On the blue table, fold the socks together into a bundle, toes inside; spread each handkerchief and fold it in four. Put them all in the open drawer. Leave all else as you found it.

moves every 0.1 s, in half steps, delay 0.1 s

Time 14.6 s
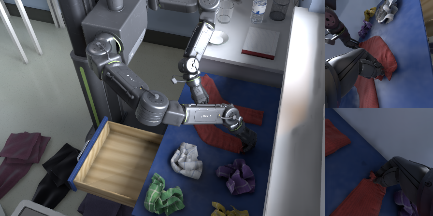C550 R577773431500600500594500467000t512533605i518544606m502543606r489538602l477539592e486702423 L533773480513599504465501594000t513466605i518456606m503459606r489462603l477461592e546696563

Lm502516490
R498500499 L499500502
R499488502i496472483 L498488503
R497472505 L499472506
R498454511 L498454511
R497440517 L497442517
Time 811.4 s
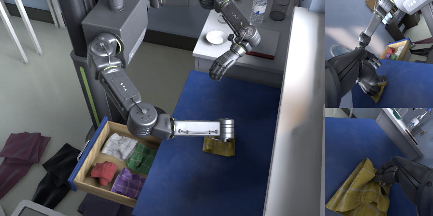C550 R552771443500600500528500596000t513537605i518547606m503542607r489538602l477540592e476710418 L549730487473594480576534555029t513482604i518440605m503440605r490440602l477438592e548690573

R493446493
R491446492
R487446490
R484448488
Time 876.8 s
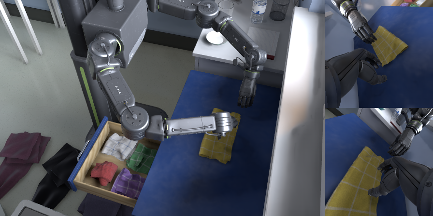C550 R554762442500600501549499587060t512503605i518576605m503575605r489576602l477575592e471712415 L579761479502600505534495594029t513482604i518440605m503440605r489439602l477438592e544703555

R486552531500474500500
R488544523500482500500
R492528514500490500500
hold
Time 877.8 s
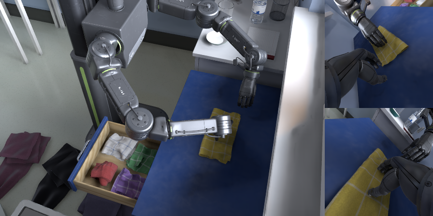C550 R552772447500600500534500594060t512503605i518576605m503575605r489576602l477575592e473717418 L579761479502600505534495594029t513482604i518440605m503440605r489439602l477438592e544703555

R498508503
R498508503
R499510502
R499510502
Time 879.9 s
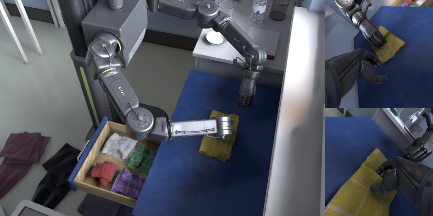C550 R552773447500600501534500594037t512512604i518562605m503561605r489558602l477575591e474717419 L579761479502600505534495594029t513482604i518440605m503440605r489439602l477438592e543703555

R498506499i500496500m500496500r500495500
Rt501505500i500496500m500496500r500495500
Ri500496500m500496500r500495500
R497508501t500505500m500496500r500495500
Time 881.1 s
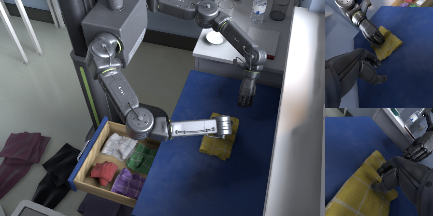C550 R552773447500600500534500594016t512519605i518550605m504547605r489539603l477575591e474717419 L579761479502600505534495594029t513482604i518440605m503440605r489439602l477438592e543703555

Rt500506500i500496501m500496501
R499506502t501506500i500496500m500495500
R497508501500500500500t501506500i500494500m500495500
Rt500507500i500494499m500495500
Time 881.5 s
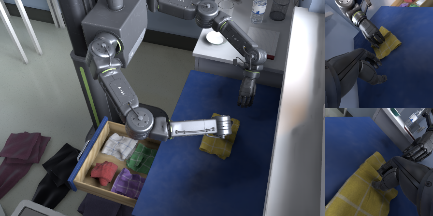C550 R552773447500600500534500594007t512524605i518546606m504543605r489539603l477575591e474717419 L579761479502600505534495594029t513482604i518440605m503440605r489439602l477438592e543703555

Rt500502500
R499508502t501504499i500498499m500499499l500499500
Rt502513496i499495498m500496498l500498501
Rt502521493i499492496m501494497
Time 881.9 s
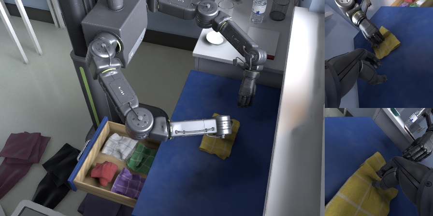C550 R552773447500600500534500594002t512525605i518541605m503539606r489539603l477575591e474717419 L579761479502600505534495594029t513482604i518440605m503440605r489439602l477438592e543703555

R497506501t503526490i499490495m501493496l500498501
Rl501500500
hold
hold
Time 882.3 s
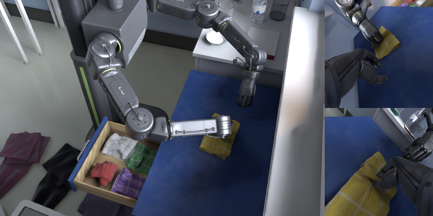C550 R552773447500600500534500594000t512526605i515538604m505539605r489538602l477573592e474717419 L579761479502600505534495594029t513482604i518440605m503440605r489439602l477438592e543703555

R499508502
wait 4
R497506501
hold
hold
R499508502
hold
hold
R499506502
hold
hold
R497508501
hold
hold
R499506502
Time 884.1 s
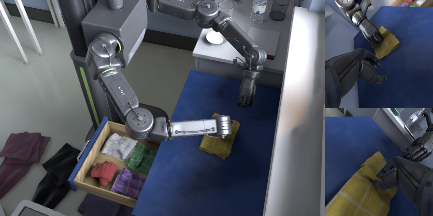C550 R552773447500600500534500594000t512526605i515538604m505539605r489538602l477574592e474717419 L579761479502600505534495594029t513482604i518440605m503440605r489439602l477438592e543703555

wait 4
R497502501
R497496501
R499488502
R499478502
R499470502
R497468501
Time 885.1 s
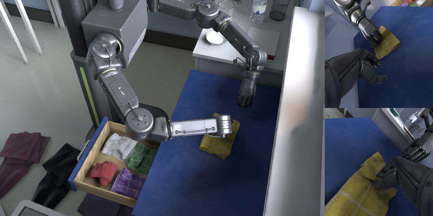C550 R552771447500600500534500594000t512526605i515538604m505539605r489538602l477574592e473717418 L579761479502600505534495594029t513482604i518440605m503440605r489439602l477438592e544703555

R499470502
R499470502
R499468502
R497470501
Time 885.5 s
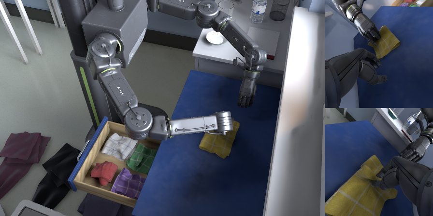C550 R552766447500600500534500594000t512526605i515538604m505539605r489538602l477574592e473715417 L579761479502600505534495594029t513482604i518440605m503440605r489439602l477438592e544703555

R497474501
R497480501
hold
hold
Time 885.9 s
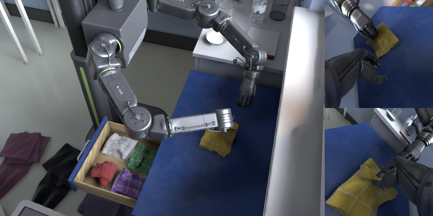C550 R551762446500600500534500594000t512526605i515538604m505539605r489538602l477574592e473714417 L579761479502600505534495594029t513482604i518440605m503440605r489439602l477438592e544703555

hold
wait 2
R499490502
R498482503
R494470501
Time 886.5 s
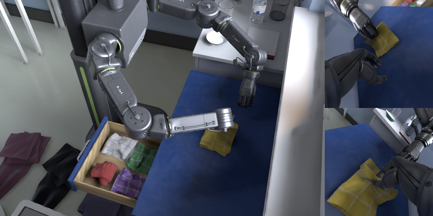C550 R551762446500600500534500594000t512526605i515538604m505539605r489538602l477574592e473713417 L579761479502600505534495594029t513482604i518440605m503440605r489439602l477438592e544703555

R493462500498500499500
R492458498
R492456498e497478493
R490456496e494470491
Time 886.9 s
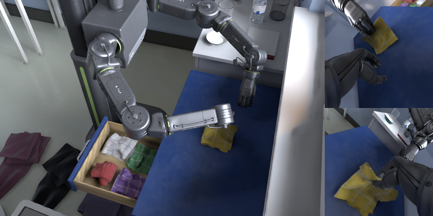C550 R551756446500600500534500594000t512526605i515538604m505539605r489538602l477574592e472711416 L579761479502600505534495594029t513482604i518440605m503440605r489439602l477438592e544703555

R489456495e492466490
R485458493e492470490
R484458495503500499500e489476491
R482460491e487474490
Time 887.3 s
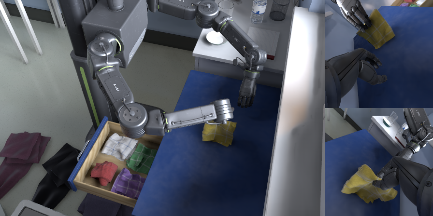C550 R549749445500600500534500594000t512526605i515538604m505539605r489538602l477574592e470706414 L579761479502600505534495594029t513482604i518440605m503440605r489439602l477438592e544703555

R482460491e485474491
R484468492e488478493
R487474494503500499500e491486495
hold
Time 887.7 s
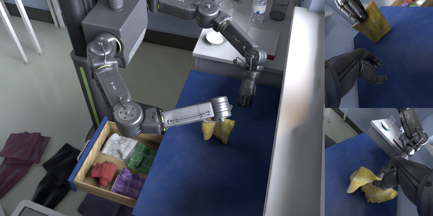C550 R546743443501600501535499594000t512526605i515538604m505539605r489538602l477574592e467702412 L579761479502600505534495594029t513482604i518440605m503440605r489439602l477438592e544703555

R494492499
hold
hold
hold
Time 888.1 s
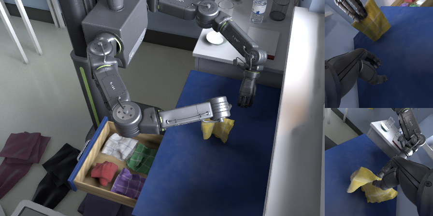C550 R546742443501600502535498594000t512526605i515538604m505539605r489538602l477574592e466701411 L579761479502600505534495594029t513482604i518440605m503440605r489439602l477438592e544703555

hold
hold
hold
R485496498
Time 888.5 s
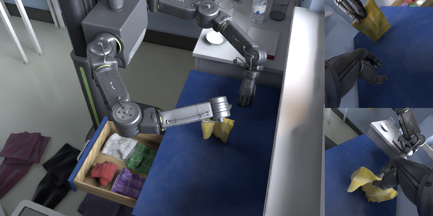C550 R545742443501600502535498594000t512526605i515538604m505539605r489538602l477574592e466701411 L579761479502600505534495594029t513482604i518440605m503440605r489439602l477438592e544703555

R469494490
R448492482
R431492474503500499500
R422492473
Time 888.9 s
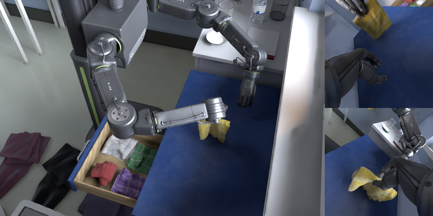C550 R540741441501600502535498594000t512526605i515538604m505539605r489538602l477574592e462701410 L579761479502600505534495594029t513482604i518440605m503440605r489439602l477438592e544703555

R418492473504500500500
R416492476
R413496477503500499500
R414496480503500499500
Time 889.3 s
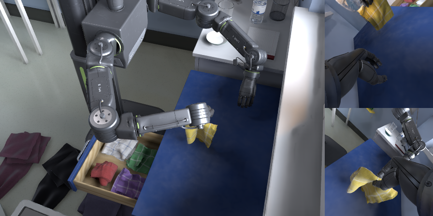C550 R527740436502600504535496594000t512526605i515538604m505539605r489538602l477574592e449700407 L579761479502600505534495594029t513482604i518440605m503440605r489439602l477438592e544703555

R414498480
R414498483
R414500483502500501500
R413500484
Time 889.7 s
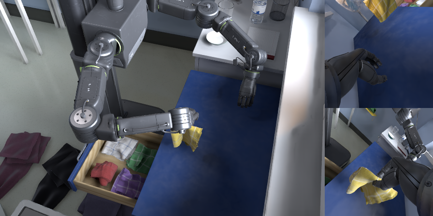C550 R513740433503600505535495594000t512526605i515538604m505539605r489538602l477574592e434699406 L579761479502600505534495594029t513482604i518440605m503440605r489439602l477438592e544703555

R413500484
R412500486
R413500489502500501500
R412500490
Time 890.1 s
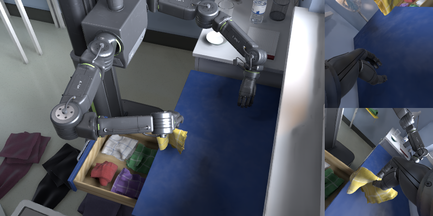C550 R499740430503600505535494593000t512526605i515538604m505539605r489538602l477574592e420696407 L579761479502600505534495594029t513482604i518440605m503440605r489439602l477438592e544703555

R413502493
R411502497e423482530
R411504499e425486534
R412504502
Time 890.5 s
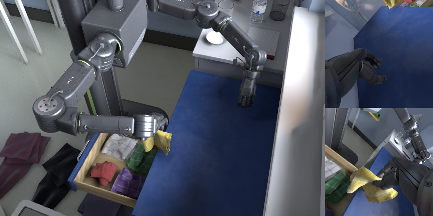C550 R484741428503600506535494593000t512526605i515538604m505539605r489538602l477574592e407691412 L579761479502600505534495594029t513482604i518440605m503440605r489439602l477438592e543703555

R412508505
R413510508e432470545
R413512508e441462546
R415514509e447452547
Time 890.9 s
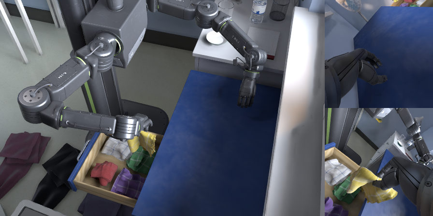C550 R470743429503600506535493593000t512526605i515538604m505539605r489538602l477574592e394688419 L579761479502600505534495594029t513482604i518440605m503440605r489439602l477438592e543703555

R415518509e451452550
R415520509499500502500
R415524509
R417528510
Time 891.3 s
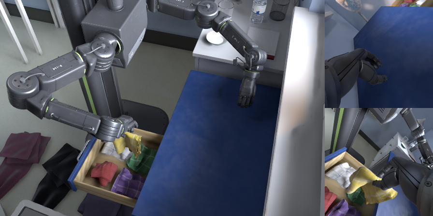C550 R456746430502600506535494593000t512526605i515538604m505539605r489538602l477574592e385681427 L579761479502600505534495594029t513482604i518440605m503440605r489439602l477438592e543703555

R419534509497498501500e468472544
R426542509496498502500e483464532
R435552507e493470519
R445562506496500502500
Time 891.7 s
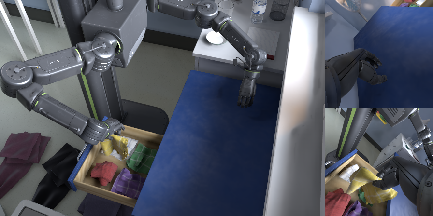C550 R443752431502600504535495594000t512526605i515538604m505539605r489538602l477574592e379676435 L579761479502600505534495594029t513482604i518440605m503440605r489439602l477438592e543703555

R455568505494500501500
R467562503493500503500
R479548504
R488528504
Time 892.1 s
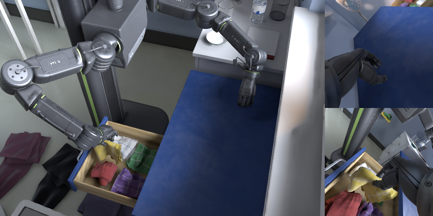C550 R436763431501600502535498594000t512526605i515538604m505539605r489538602l477574592e379675436 L579761479502600505534495594029t513482604i518440605m503440605r489439602l477438592e543703555

R493512503
hold
R499500502
hold
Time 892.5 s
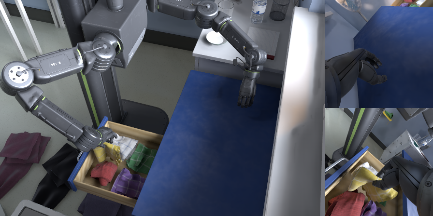C550 R435765432500600501535499594000t512526605i515538604m505539605r489538602l477574592e379676435 L579761479502600505534495594029t513482604i518440605m503440605r489439602l477438592e543703555

hold
hold
hold
hold
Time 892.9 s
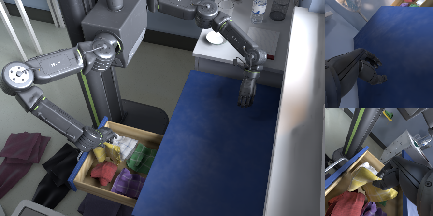C550 R435765431500600501535499594000t512526605i515538604m505539605r489538602l477574592e380676435 L579761479502600505534495594029t513482604i518440605m503440605r489439602l477438592e543703555

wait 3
R499508502
R497518501
R497532501498500499500
R496540502497500501500
R499544506
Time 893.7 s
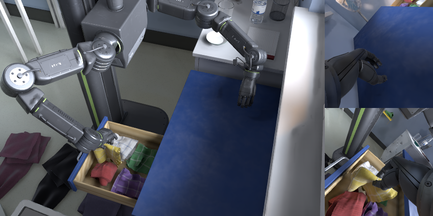C550 R435768431500600501535499594000t512526605i515538604m505539605r489538602l477574592e380677434 L579761479502600505534495594029t513482604i518440605m503440605r489439602l477438592e543703555

R502542513
R506532525
R510524537
R513522543
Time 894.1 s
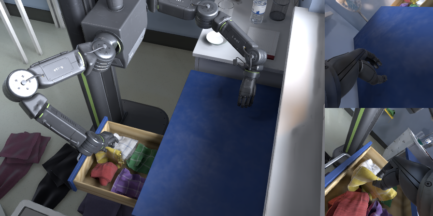C550 R435775433500600500535500594000t512526605i515538604m505539605r489538602l477574592e383679430 L579761479502600505534495594029t513482604i518440605m503440605r489439602l477438592e543703555

R513526543
R514530539
R512534538
R511534535
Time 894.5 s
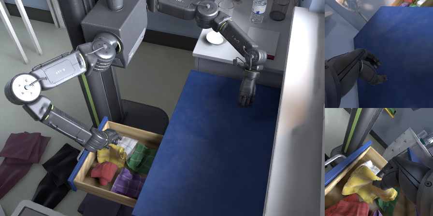C550 R438780439500600500535500594000t512526605i515538604m505539605r489538602l477574592e385681427 L579761479502600505534495594029t513482604i518440605m503440605r489439602l477438592e543703555

R510536537
R510534537501500498500
R510534537
R509528531
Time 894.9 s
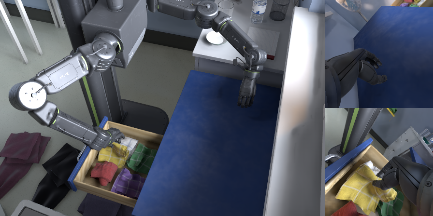C550 R440786445500600500535500594000t512526605i515538604m505539605r489538602l477574592e389684423 L579761479502600505534495594029t513482604i518440605m503440605r489439602l477438592e543703555

R506522525503500499500
hold
hold
hold
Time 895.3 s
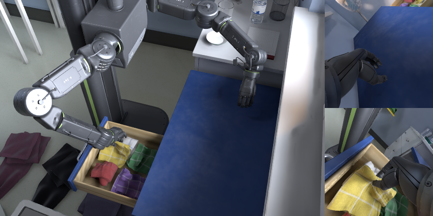C550 R441790449500600502535498594000t512526605i515538604m505539605r489538602l477574592e393687420 L579761479502600505534495594029t513482604i518440605m503440605r489439602l477438592e543703555

R501500503
hold
hold
hold
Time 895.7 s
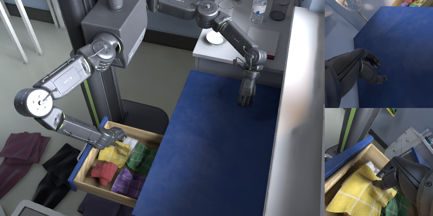C550 R441790449500600502535498594000t512526605i515538604m505539605r489538602l477574592e393687420 L579761479502600505534495594029t513482604i518440605m503440605r489439602l477438592e543703555

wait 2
R501500506
R503504511
R503506514
R503506514
R503506514
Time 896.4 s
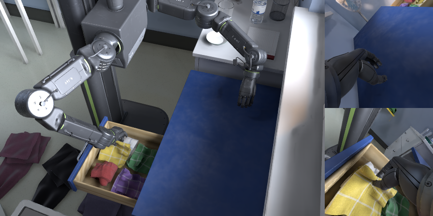C550 R442791451500600502535498594000t512526605i515538604m505539605r489538602l477574592e394688419 L579761479502600505534495594029t513482604i518440605m503440605r489439602l477438592e543703555

R503506514
R503506514
R503506514
R503508514
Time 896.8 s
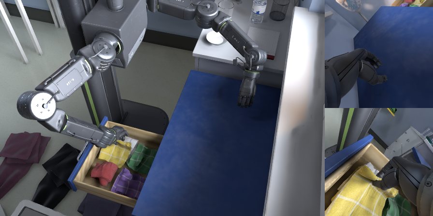C550 R442792452500600502535498594000t512526605i515538604m505539605r489538602l477574592e396689418 L579761479502600505534495594029t513482604i518440605m503440605r489439602l477438592e543703555

R503508514
R503508514
R503508514498500499500
R503508514
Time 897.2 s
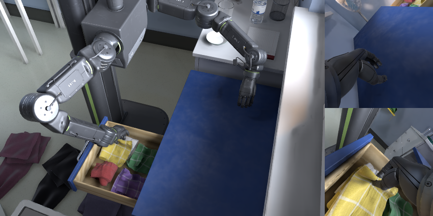C550 R443794454500600502535498594000t512526605i515538604m505539605r489538602l477574592e398690416 L579761479502600505534495594029t513482604i518440605m503440605r489439602l477438592e543703555

R502508513
R503510511
R502512508
R501514506
